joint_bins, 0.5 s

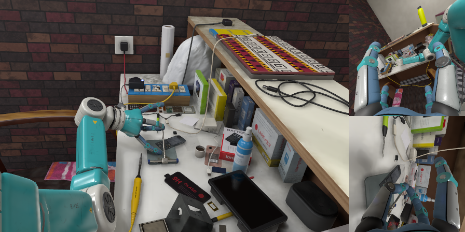R joints 37 19 0 73 -47 -89 118, 574 -532 64, 22 -90 -37, -64 -42 65, 0, tips 0 -4 120, 75 0 122, 0 6 122, -74 0 122. L joints 37 45 -15 137 -82 46 -85, 338 62 326, 8 -99 -7, -95 -10 31, 126, tips 0 73 123, 73 0 123, 0 -73 123, -73 0 123. Torso joints 361. Camera -131 -443 528, 85 -16 -51, -14 -99 7

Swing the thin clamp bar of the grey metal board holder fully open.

123 127 128 136 123 131 139 0 128 128 128 128 128 128 128 128 128 128 128 128 128 128 128 128 128 128 128 255 128 128 128 128 128 128 128 128 128 128 128 128 128
